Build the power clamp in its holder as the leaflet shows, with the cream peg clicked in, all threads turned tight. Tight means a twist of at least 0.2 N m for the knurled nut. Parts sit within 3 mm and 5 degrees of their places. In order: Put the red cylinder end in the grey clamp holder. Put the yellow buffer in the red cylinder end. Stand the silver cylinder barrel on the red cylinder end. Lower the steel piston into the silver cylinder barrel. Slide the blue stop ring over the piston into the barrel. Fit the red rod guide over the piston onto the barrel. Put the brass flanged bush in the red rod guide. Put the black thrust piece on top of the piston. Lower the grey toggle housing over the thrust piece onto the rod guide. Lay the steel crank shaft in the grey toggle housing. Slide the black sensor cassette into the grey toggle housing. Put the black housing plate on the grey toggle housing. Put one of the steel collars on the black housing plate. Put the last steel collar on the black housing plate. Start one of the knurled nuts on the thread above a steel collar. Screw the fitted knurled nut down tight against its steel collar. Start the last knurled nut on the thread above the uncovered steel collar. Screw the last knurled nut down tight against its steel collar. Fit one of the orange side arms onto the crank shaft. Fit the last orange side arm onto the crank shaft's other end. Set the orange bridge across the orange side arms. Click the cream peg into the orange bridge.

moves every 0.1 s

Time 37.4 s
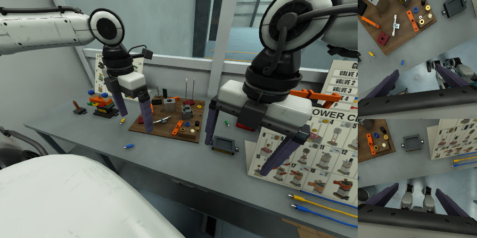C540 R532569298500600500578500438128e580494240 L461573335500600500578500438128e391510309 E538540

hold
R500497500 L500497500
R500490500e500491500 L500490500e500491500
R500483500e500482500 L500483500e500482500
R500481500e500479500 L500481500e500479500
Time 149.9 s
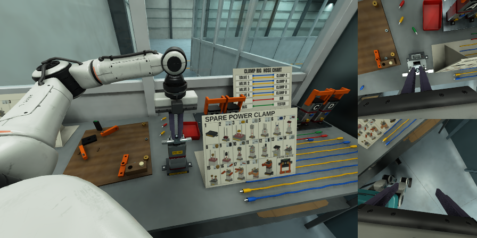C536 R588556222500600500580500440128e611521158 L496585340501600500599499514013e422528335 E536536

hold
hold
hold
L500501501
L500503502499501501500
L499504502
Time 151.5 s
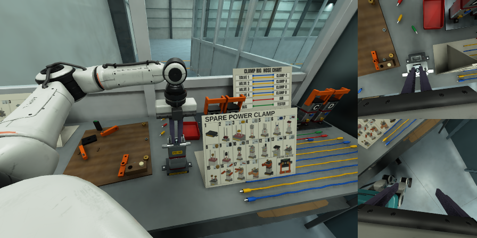C536 R588556222500600500580500440128e611521158 L496591341500600499599500513013e422531335 E536536

hold
L500501499500500500510
L500501499500500500509
hold
L500501500
L500496500
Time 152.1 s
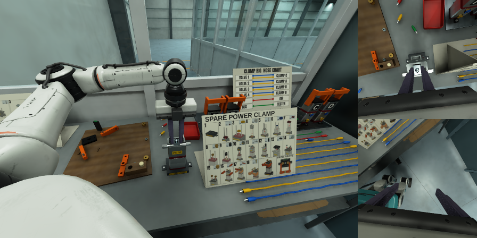C536 R588556222500600500580500440128e611521158 L496592340500600499599500513022e421531335 E536536

L500486500e501491499
L500473501
L499458501
L489456505499505500503
L471470514497513500500
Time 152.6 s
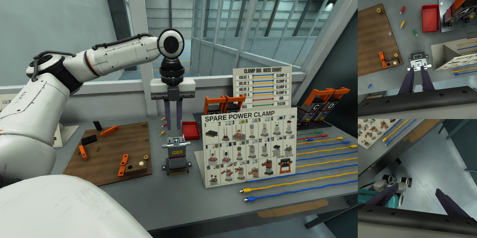C536 R588556222500600500580500440128e611520158 L492573343500600498600500507022e421525334 E536536

L456488522496518500500
L449502525496521501500
L447510525496522501500
L447512526495522502500e475509487
L446512526496522502500e481506489
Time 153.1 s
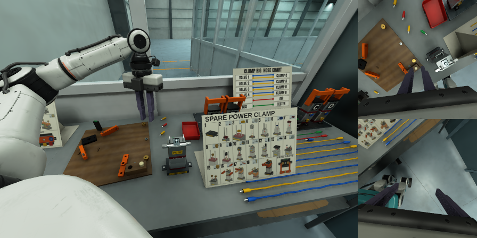C536 R588556222500600500580500440128e611521158 L464576357497599489594499467025e406530328 E536536

L447513526496522502500e484507490
L446514526496522503500e488506492
L446514527497523504500
L447514527498523504500
L447515527498522504500
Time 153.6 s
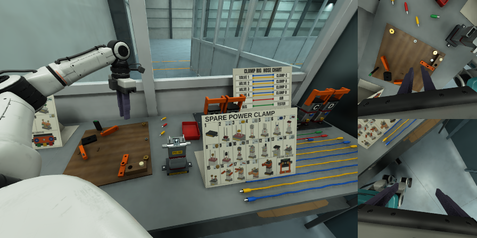C536 R588556222500600500580500440128e611521158 L435583371487598485572499431025e399534323 E536536

L446516527498522504500
L446516527498522505500
L447517528499522505500
L447517529499522505500
L447517529499522505500
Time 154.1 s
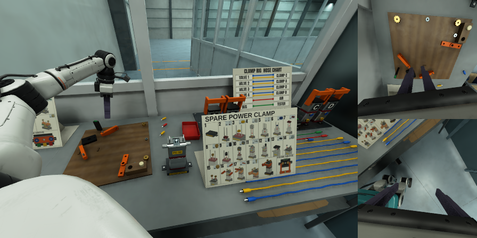C536 R588556222500600500580500440128e611521158 L405592386475596488538498408025e398536323 E536536

L447518529500522506500
L448519529501522506500e504501503
L448518530501522505500e506500504
L452517528501521505500
L460517524501518505500
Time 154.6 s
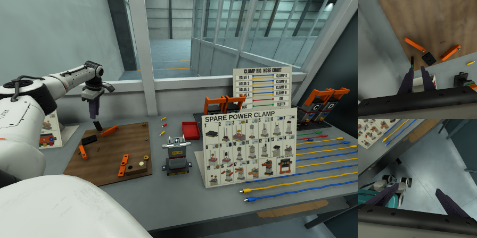C536 R588556222500600500580500440128e611521158 L378603401465594499500498400025e402537326 E536536

L471516519502513504500
L485516511502507502500
L495513505
L500506503501501501500
L501501502
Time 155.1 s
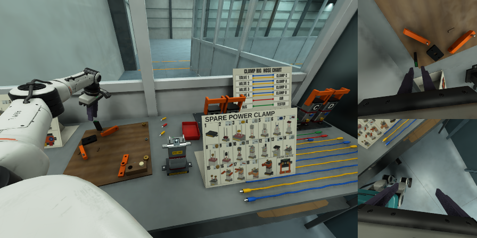C536 R588556222500600500580500440128e611521158 L372609405463593503490500400025e405540328 E536536

hold
hold
L501508501500502500500
L501516502500503500500
L501518501
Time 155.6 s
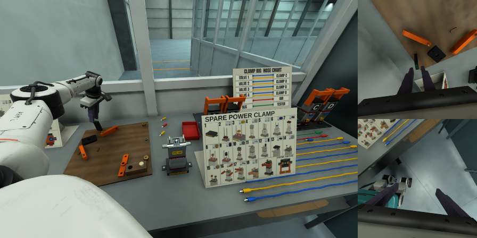C536 R588556222500600500580500440128e611521158 L372613405463593504488500401025e405541328 E536536

L501516500
L500510500
hold
hold
L500499500501500500475
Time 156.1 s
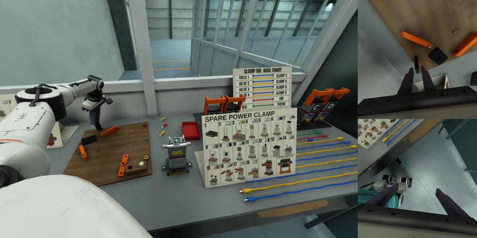C536 R588556222500600500580500440128e611521158 L372617405463593505488500401025e406543328 E536536

L500500500
hold
hold
hold
hold
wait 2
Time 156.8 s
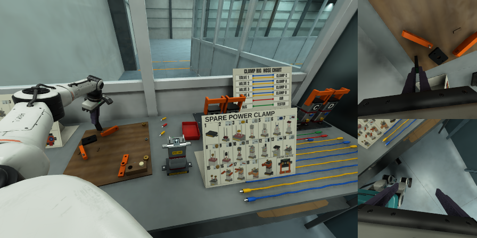C536 R588556222500600500580500440128e611521158 L372617405463593505488501401011e405543328 E536536

L501489500499500500500
L504478498
L518475492500499500500
L532476485500498500500
L544478480499497500500
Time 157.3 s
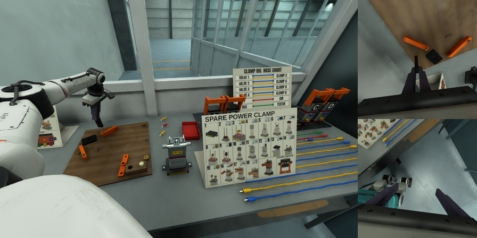C536 R588556222500600500580500440128e611521158 L380606402462593505489501401011e399539324 E536536

L552481476499496500500
L555483475499496500500
Re500501500 L555484474499496499500e501494500
L556484474499496499500
L557483474498496499500
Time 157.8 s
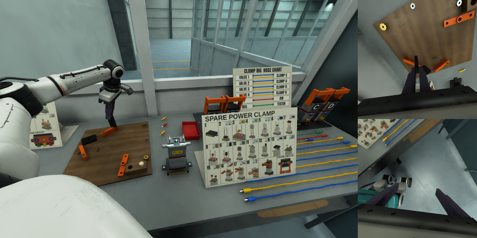C536 R588555222500600500580500440128e611520158 L409596388462592503495501400011e397537322 E536536

L557485474498496499500
L557486474499496500500
L557486474499496500500
L558487474499496499500e526489516
L558488474498497499500e529486516
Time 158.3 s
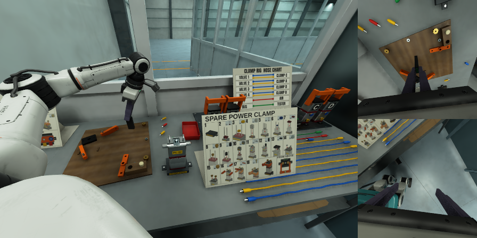C536 R588555222500600500580500440128e611520158 L440588374462593500502501400011e407533328 E536536

L558487474499497500500e532483515
L558489474499496500500e536481514
L558489474499496499500e539476511
L558489474499496499500e542469507
L558489474499496499500e546464502
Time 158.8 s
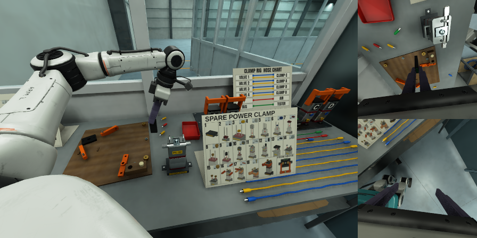C536 R588556222500600500580500440128e611520158 L472581359462592497508500400011e427521335 E536536

L553491476500497499500e545471500
L546494479500497500500e539483499
L532502485e527496501
L516510493e513504502
L505510498
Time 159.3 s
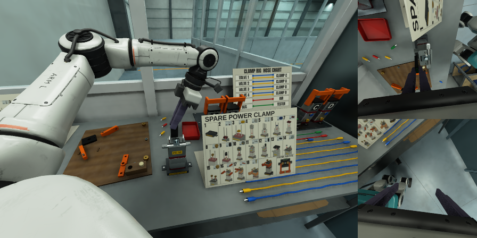C536 R588556222500600500580500440128e611521158 L493581350462592495513500401011e445513335 E536536

L501505500
L500501500500500499500
L500500500
hold
L501501499
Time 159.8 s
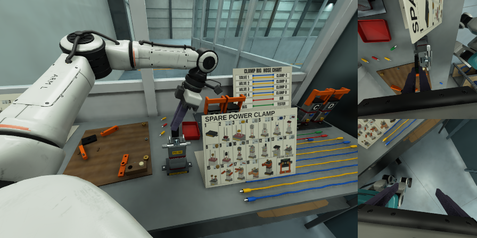C536 R588556222500600500580500440128e611520158 L493582349463593495513500401011e445514335 E536536

L501503498500499500500
L501504497
L500505499
L500506500
L500506500
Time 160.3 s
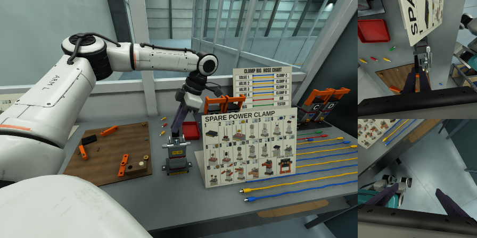C536 R588556222500600500580500440128e611520158 L493584349463593495514500401011e445515336 E536536

L500505500
L500505500
L500506500
L500506500
L500505500
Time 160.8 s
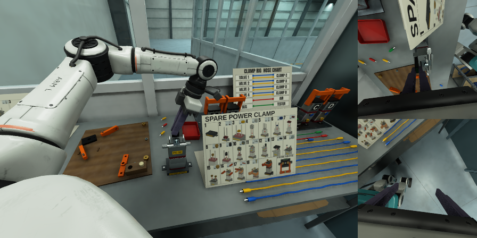C536 R588556222500600500580500440128e611520158 L493587349463593495514500401011e445516336 E536536

L500505500
L500505500
L500505500
L500505500
hold
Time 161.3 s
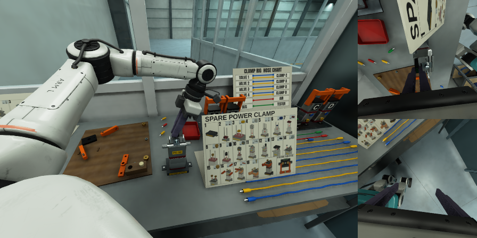C536 R588556222500600500580500440128e611521158 L493590349463593495514500401011e446518336 E536536

hold
L500501500500500500510
L500501500500500500509
hold
hold
L500496500
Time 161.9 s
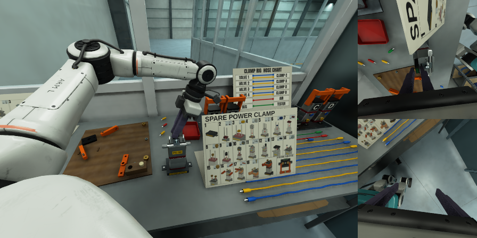C536 R588556222500600500580500440128e611521158 L493590349463593495514500401020e446518336 E536536

L500487500
L496476501501498500500e496488496
L486466503501494499500e485484494
L473469506501488498540e471486493
L458489510501480496540e456498493
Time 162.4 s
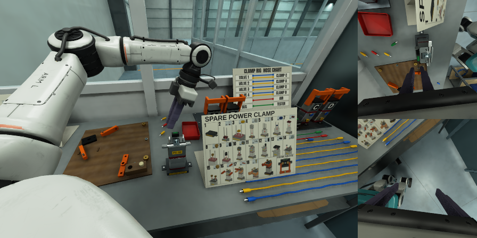C536 R588556222500600500580500440128e611521158 L487578350465593493523501403020e438512334 E536536

L447508512501475496540e445512492
L444515513502473496540e443519489
L444516514503473496540e445521485
L445516514503474496538e450523482
L445516514503474497500e456524480
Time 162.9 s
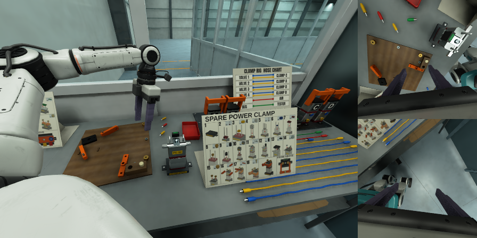C536 R588556222500600500580500440128e611521158 L457584358481597483567500426085e408522327 E536536

L445517515504474498500
L445518515504474498500
L445519515504474498500
L445520516505475499500
L445521516505475500500
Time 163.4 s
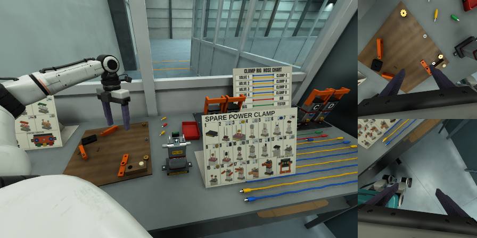C536 R588556222500600500580500440128e611521158 L426595366495599484595500468085e389536315 E536536

L445521516505474500500
L445522517506475500500
L446522517506475501500
L446523517506475502500
L445523517505475502500
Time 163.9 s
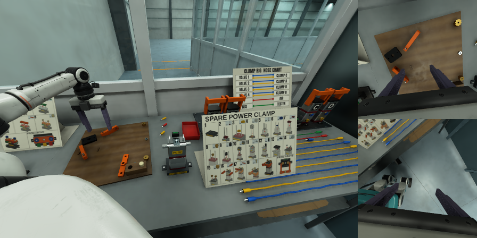C536 R588556222500600500580500440128e611521158 L396607375502600492598500517085e383544306 E536536

L445523517505475502500
L449523516505477503500
L458524513504482503500
L471524510504487502500
L486521507
